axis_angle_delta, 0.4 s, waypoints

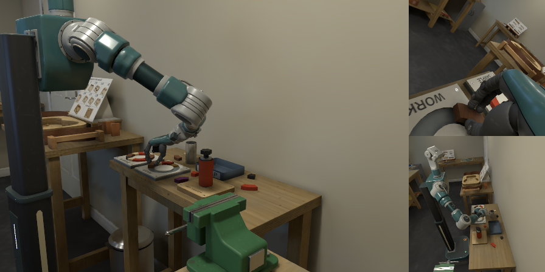R 372 -37 37, -12 28 -95, -40 86 30, 14, tips 15 32 124, 23 59 124, 6 63 125, -10 43 56, -22 42 51. Camera -436 -1062 432, 72 66 -22, 68 -74 1

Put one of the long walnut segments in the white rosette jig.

position: -0.1 0.0 0.6; rotation: -0.99 -0.05 0.14 0.3; gripper: 0.0; thumb: 0.1 0.9 -0.2; index: 0.0 -0.2 -0.1; middle: -0.1 -0.9 -0.4; ring: 0.0 0.0 0.0; little: 0.1 -0.1 0.1
